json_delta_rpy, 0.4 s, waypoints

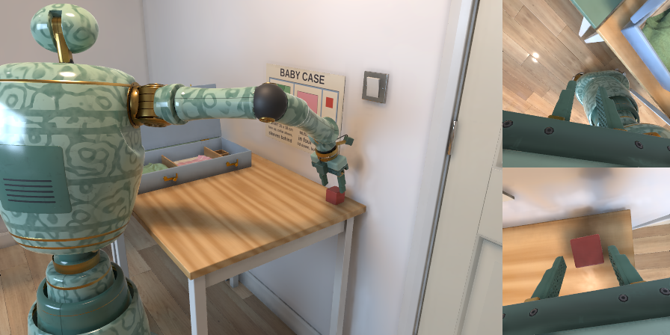R 291 -749 62, 26 -24 -94, -70 -71 -1, 63. L 363 183 161, 9 -10 -99, -29 -95 7, 30. Base. Camera -946 -601 592, 93 9 -36, 10 -100 0

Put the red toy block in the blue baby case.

{"right": {"position": {"x": 3.1, "y": -6.5, "z": -21.1}, "rotation": {"roll": -0.1, "pitch": 0.0, "yaw": 0.4}, "grip": 0.52}, "left": {"position": {"x": -0.2, "y": 0.1, "z": -0.3}, "rotation": {"roll": 0.1, "pitch": 0.1, "yaw": 0.1}}, "base": {"forward": 0.1, "left": 0.0, "turn_left": 0.0}}
